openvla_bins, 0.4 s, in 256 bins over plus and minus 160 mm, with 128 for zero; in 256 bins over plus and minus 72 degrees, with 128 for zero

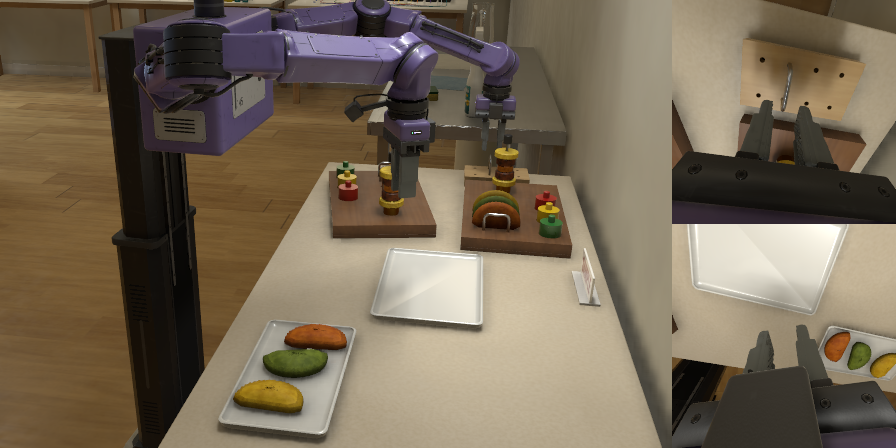R 114 -63 1276, -1 92 38, 24 37 -89, 28. L 390 -198 1891, -1 92 39, 99 7 -14, 26. Base. Camera 649, 1 -92 -39

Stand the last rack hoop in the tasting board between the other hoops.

128 128 128 128 128 128 75 127 132 130 128 128 128 71 128 128 128
